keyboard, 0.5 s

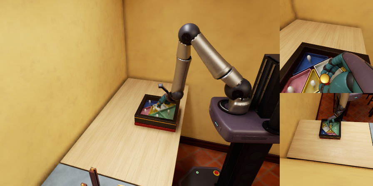R 122 726 1028, -53 84 15, 34 5 94, 16, tips 15 30 124, 24 62 125, 5 61 125, -10 43 56, -22 42 50. Base. Camera 834, -1 52 85, 100 2 0

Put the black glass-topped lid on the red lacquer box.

> a1 f5 z8 thumb -6 -34 11 index 3 21 6 middle 0 18 7
